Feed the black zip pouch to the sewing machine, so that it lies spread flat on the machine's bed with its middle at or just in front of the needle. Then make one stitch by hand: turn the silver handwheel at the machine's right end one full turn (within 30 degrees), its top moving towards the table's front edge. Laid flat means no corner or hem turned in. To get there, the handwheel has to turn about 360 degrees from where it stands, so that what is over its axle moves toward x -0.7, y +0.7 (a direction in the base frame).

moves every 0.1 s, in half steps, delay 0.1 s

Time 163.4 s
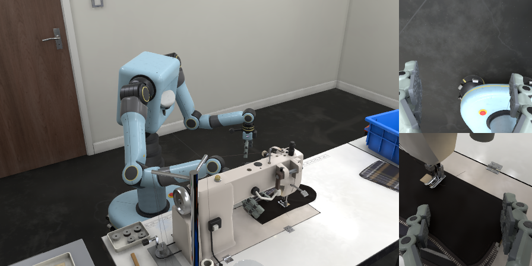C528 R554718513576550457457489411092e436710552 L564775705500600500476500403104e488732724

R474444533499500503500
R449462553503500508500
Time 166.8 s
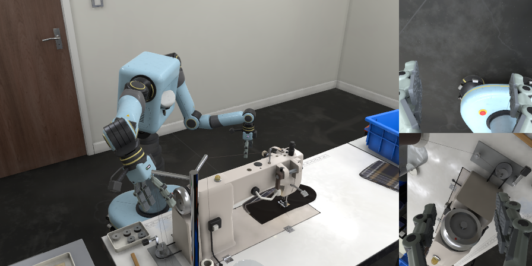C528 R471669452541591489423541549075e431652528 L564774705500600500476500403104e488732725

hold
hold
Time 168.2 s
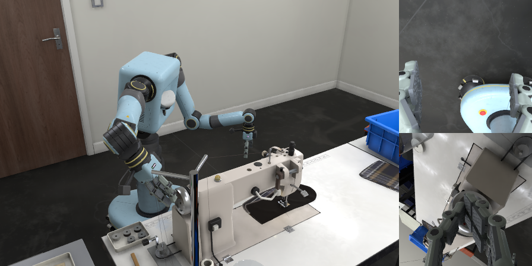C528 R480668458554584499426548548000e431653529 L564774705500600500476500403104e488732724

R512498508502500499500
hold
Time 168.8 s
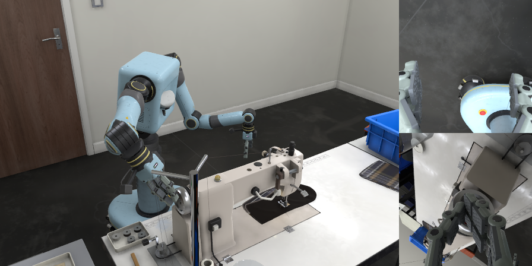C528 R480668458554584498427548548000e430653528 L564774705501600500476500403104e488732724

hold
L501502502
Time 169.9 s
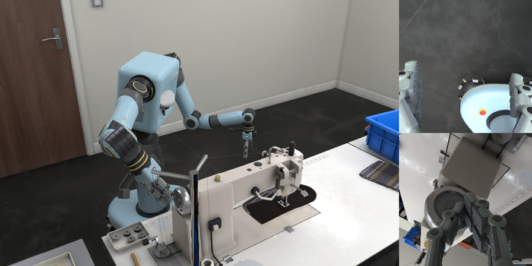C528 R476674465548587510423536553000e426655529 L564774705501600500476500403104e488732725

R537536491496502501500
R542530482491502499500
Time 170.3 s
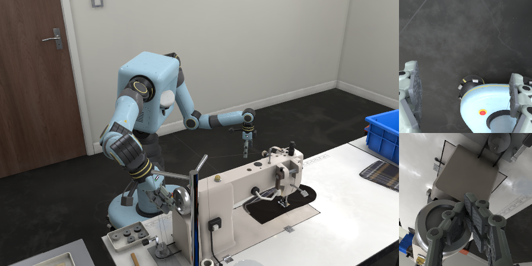C528 R477681462544589507422535552000e428657529 L564774705501600500476500403104e488732724

R547496476484502491500
R546486479484502491500
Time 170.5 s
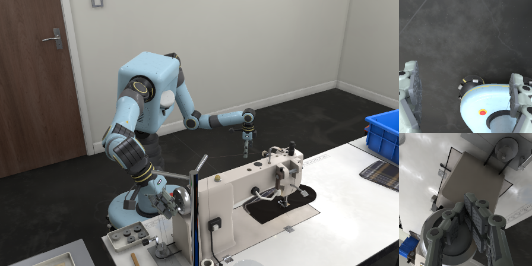C528 R480682458546589501423540550000e430657529 L564774705501600500476500403104e488732724

R542478482486502490500
R540472487487502488500
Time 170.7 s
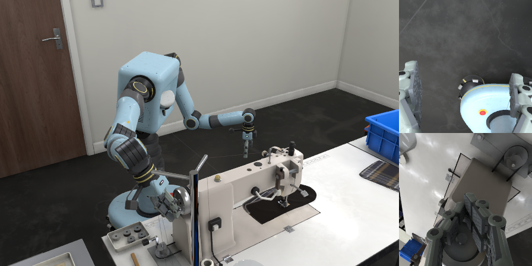C528 R481680456547588496424543548000e431657529 L564774705501600500476500403104e488732724

R536466493489500487500
R532464501493498488500
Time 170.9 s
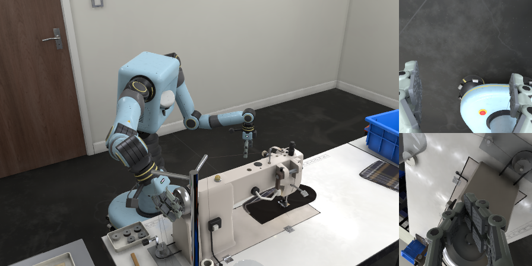C528 R482678453549587492425547547000e431657529 L564774705501600500476500403104e488732724

R528462507496498489500
R523464515500498489500
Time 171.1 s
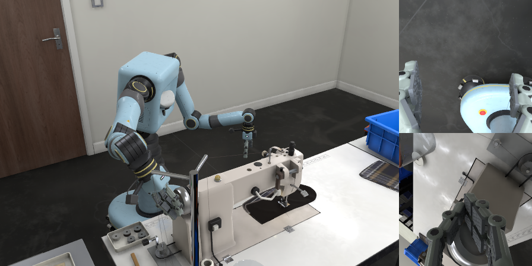C528 R483675453551585490426550545000e431656529 L564774705501600500476500403104e488732724

R517464523505498492500
R514470531510496492500
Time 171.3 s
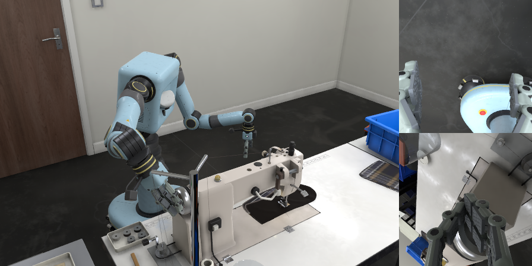C528 R483672453553584490427551545000e430655529 L564774705501600500476500403104e488732724

R511476536513496495500
R506484540516496496500
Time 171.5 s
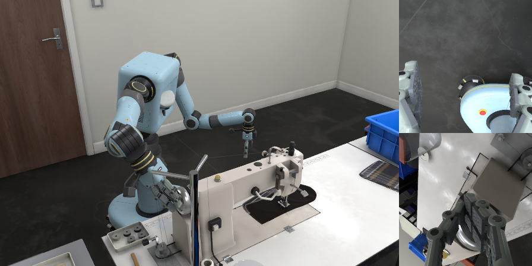C528 R481669455553584492427551546000e430654528 L564774705501600500476500403104e488732724

R505494543519496499500
R497498533516496498500
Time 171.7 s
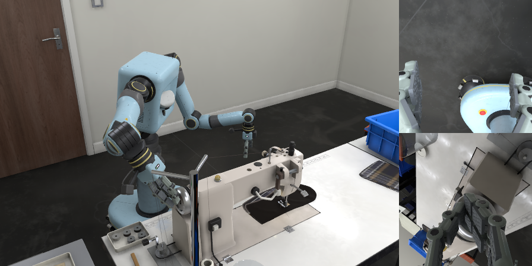C528 R479668458553585498426547548000e429654528 L564774705501600500476500403104e488732724

R485500510
R471492491504498499540
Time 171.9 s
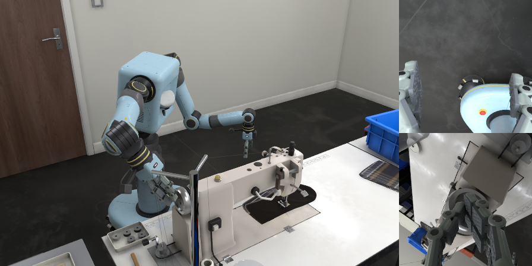C528 R479669460553585501426545549000e429653528 L564774705501600500476500403104e488732725

R456482480496502501540
R443478474492504503540
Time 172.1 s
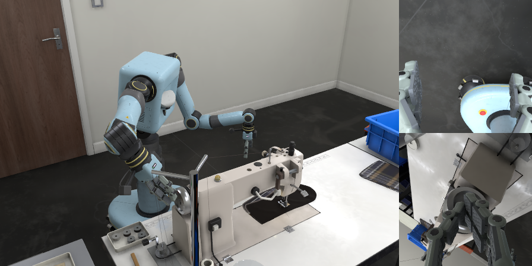C528 R476667458553585501426546549009e432651529 L564775706500600500476500403104e488732725

R435476475489504504540 L499498496
R441476479489504504540
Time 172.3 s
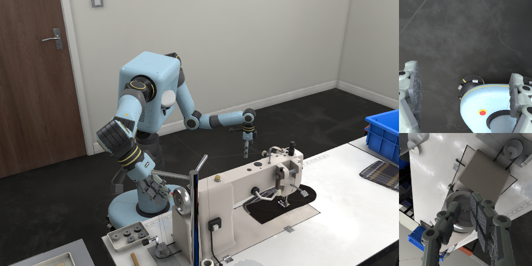C528 R470665456552585499426546549028e430649529 L564774705500600500475500403104e488732724

R450480485491504505540
R462486489493502505540
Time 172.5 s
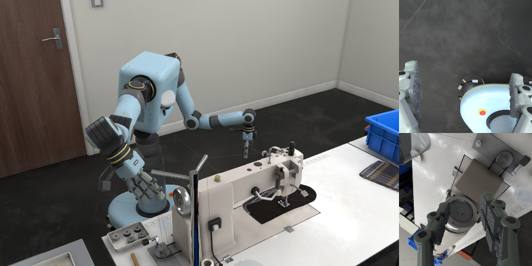C528 R463662453551586494426547548064e428647529 L564774705500600500476500403104e488732724

R474490493495500504540 L500500500
R483494495 L500500500
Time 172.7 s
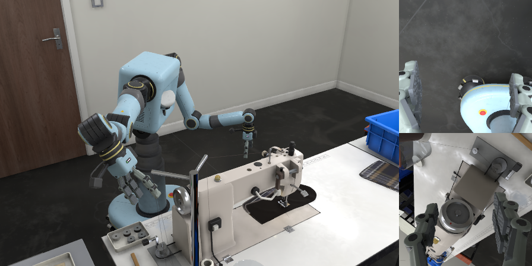C528 R461662453550586493425547547085e428646529 L564774705500600500476500403104e488732724

hold
hold
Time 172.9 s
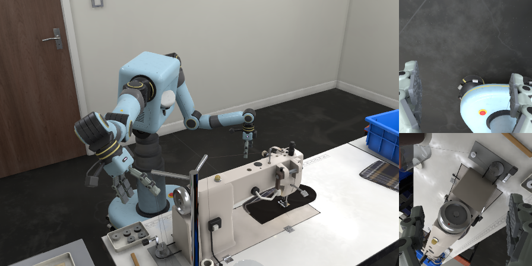C528 R459661452549587492425547547104e428645529 L564774705500600500476500403104e488732724

hold
hold
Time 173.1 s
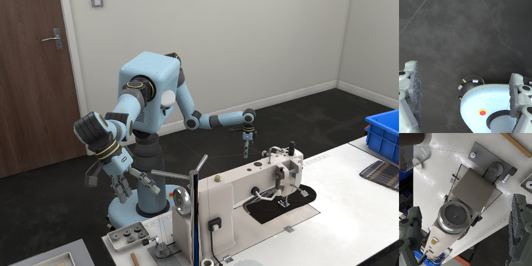C528 R459661452549587492425547547104e428645529 L564774705500600500476500403104e488732724

hold
R501496502
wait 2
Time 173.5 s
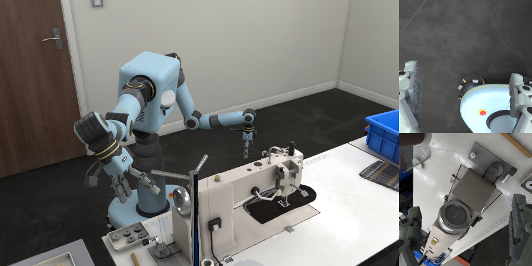C528 R459661452549587492425547547104e428645529 L564774705500600500476500403104e488732724

hold
hold
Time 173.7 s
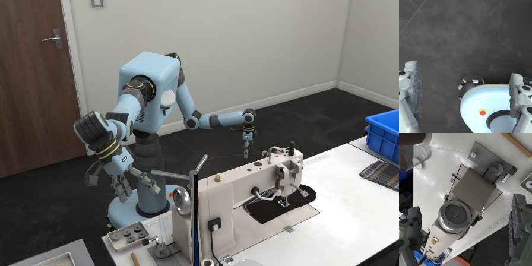C528 R459661452549587492425547547104e428645529 L564774705500600500476500403104e488732724

hold
hold
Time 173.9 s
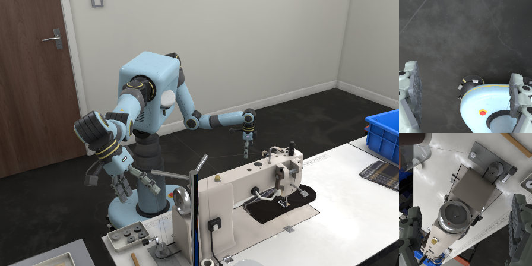C528 R459661452549587492425547547104e428645529 L564774705500600500476500403104e488732724

hold
hold
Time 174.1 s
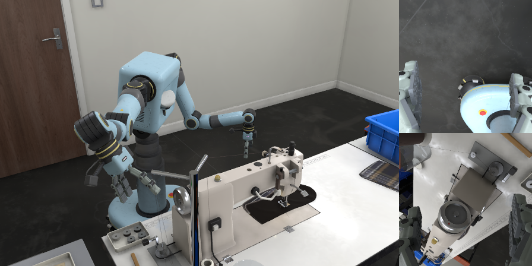C528 R459661452549587492425547547104e428645529 L564774705500600500476500403104e488732724

hold
hold
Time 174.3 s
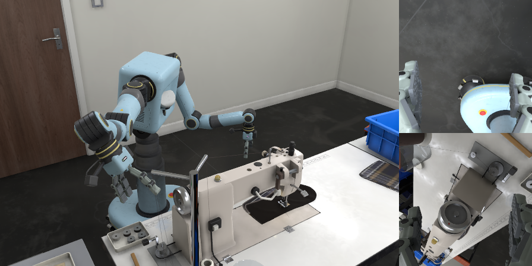C528 R459661452549587492425547547104e428645529 L564774705500600500476500403104e488732724

done
